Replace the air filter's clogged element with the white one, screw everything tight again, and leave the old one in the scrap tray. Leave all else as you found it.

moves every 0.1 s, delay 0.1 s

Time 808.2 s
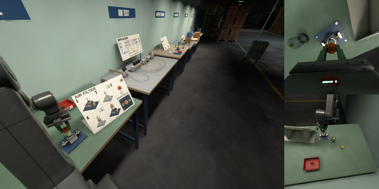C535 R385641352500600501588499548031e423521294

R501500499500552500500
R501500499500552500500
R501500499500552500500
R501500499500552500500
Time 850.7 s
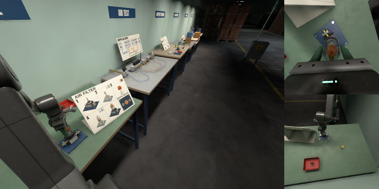C535 R385646352500600500560500420060e421523296

R501499500500445500460
R501499499500445500460
R501499499500450500460
R501499499500469500500
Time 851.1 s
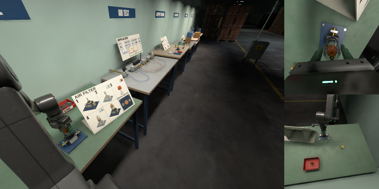C535 R385646352500600500600500499060e421523296

R500499499500489500460
R500500500500498500490
R500500500500500500490
R500500500500501500490
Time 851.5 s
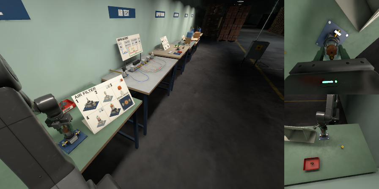C535 R385646352501600500598499518047e421523296

hold
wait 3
R500500499500522500500
R500500499500545500500
R500500499500553500500
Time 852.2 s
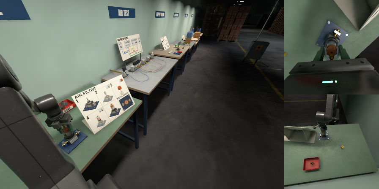C535 R385646352500600500600500496047e421523296

R500500500500553500500
R500500500500553500500
R500500499501553500500
R500500499501553500500
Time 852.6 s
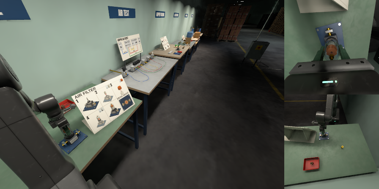C535 R385646352500600500566500425047e421523296

R500500499500553500500
R501500499500553500500
R501500499500553500500
R501500499500553500500
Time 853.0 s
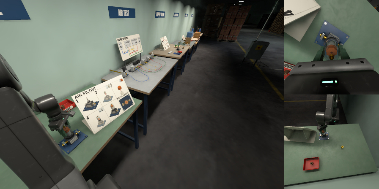C535 R385646352500600500503500400047e421523296

R501500499500553500500
R501500499500553500500
R500500499500553500500
R500500499500553499500
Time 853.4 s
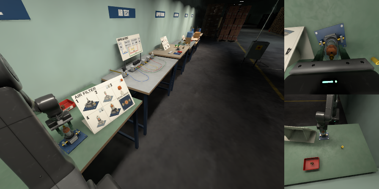C535 R385646352500600500424500436047e421523296

R500500499500552500500
R500500499500552500500
R500500499500553500500
R500500499500553500500
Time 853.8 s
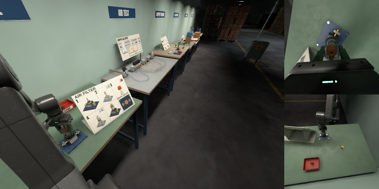C535 R385646352500600500400500499047e421523296

R500500499500553500500
R500500499500553500500
R500500499500553500500
R500500499500553500500
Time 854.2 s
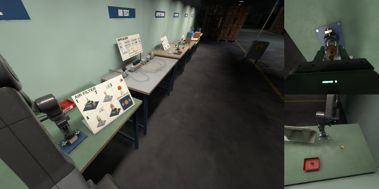C535 R385646352500600500437500578047e421523296

R500500499500550500514
R500500499500531500513
R500500499500511500500
hold
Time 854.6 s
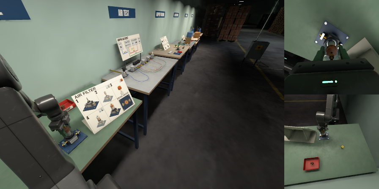C535 R385646352500600500489500599055e421523296

R500499499500496500500
R500499499500476500500
R501499499500456500500
R501499499500447500500
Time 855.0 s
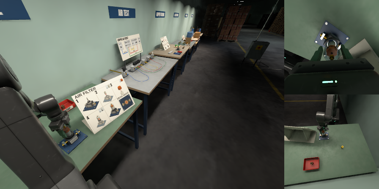C535 R384646352500600500475500597060e421523296

R501499500500445500500
R500499500500444500500
R500500499500444500500
R501500499500445500500
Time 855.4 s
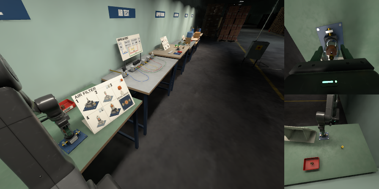C535 R384646352500600500412500548060e421523296

R501499499500445500500
R501499499500445500500
R501499499500445500500
R501500499500445500500
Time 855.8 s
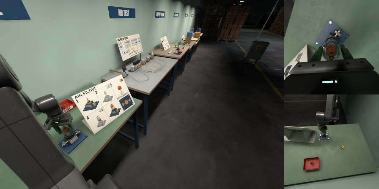C535 R385646352500600500409500458060e421523296

R500500499500444500500
R500499499500444500500
R501499500500445500500
R501499500500445500500
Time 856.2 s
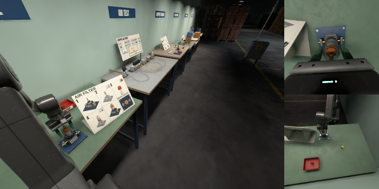C535 R384646352500600500471499404060e421523297

R501500499500445500500
R500500499501445500500
R501499499501445500500
R501499499500444500500
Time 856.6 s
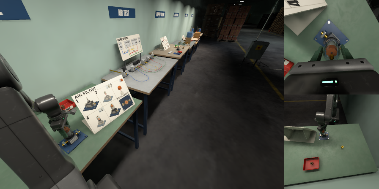C535 R384646352500600500551500414060e421523296

R501499499500445500460
R500500500500446500460
R500499499500450500460
R501499499500469500500
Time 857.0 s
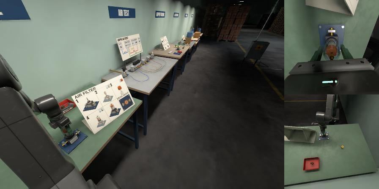C535 R385646352500600500595500469060e421523296

R501499499500489500500
R500500500500498501460
R500500500500500501490
R500500500500500500490
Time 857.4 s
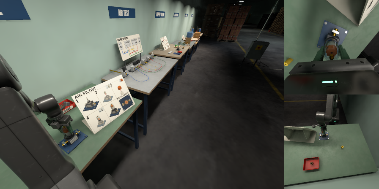C535 R385646352501600500600499497046e421523297

R500500500500500500490
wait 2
R500500500500523500500
R500500500500545500500
R500500500500553500500
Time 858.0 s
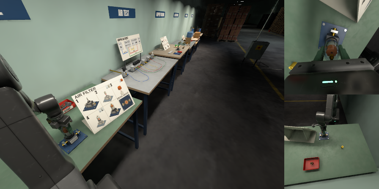C535 R385646352500600500597500475046e421523297

R500500500500554500500
R500500499500554500500
R500500499500554500500
R501500499500554500500
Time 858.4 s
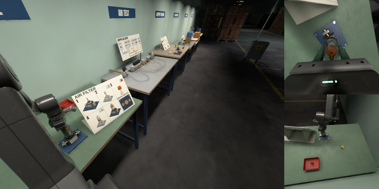C535 R384646352500600500549500413046e421523297

R501500499500553500500
R501500499500553500500
R501500499500553500500
R501500499500553500500
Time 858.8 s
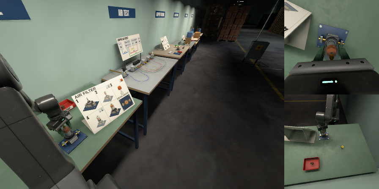C535 R385646352500600500462500407046e421523296

R501500499500553499500
R501500499500553499500
R501500499500553500500
R500500499500553500500
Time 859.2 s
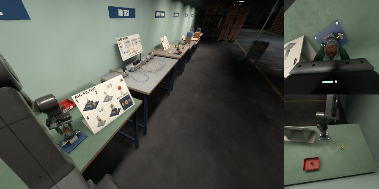C535 R385646352500600500412500453046e421523296

R500500499500553500500
R500500499500553500500
R500500499500554500500
R500500499500554500500
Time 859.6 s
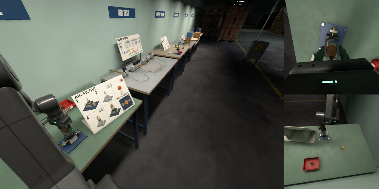C535 R385646352500600500409500541046e421523296

R500500499500553500500
R500500499500553500500
R500500499500551500500
R500500499500543500500
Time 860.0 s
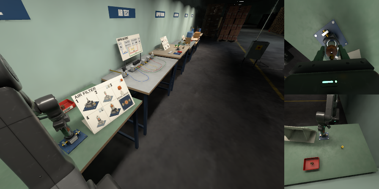C535 R385646352500600500456500590046e421523296

R500500499500534500500
R500500499500525500500
R500500499500518500500
R500500499500512500500
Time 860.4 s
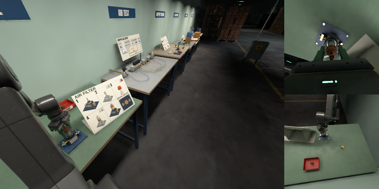C535 R385646352500600500502500600047e421523296

R500500499500509500500
R500500499500507501500
hold
hold
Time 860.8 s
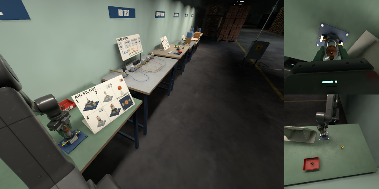C535 R384646352500600500508500600047e421523296

R501500499500503500527
hold
hold
hold
hold
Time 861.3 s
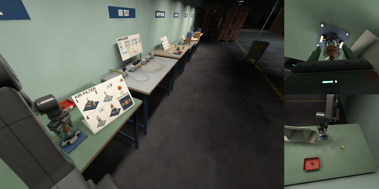C535 R385646352500600500510500600074e421523297

hold
hold
hold
R500487499
R500473499
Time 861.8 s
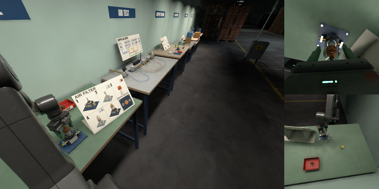C535 R385646352500600500511500599074e421523297

R501461499
R502455499501501502500
R503458498504504508500
R506465497506506515516
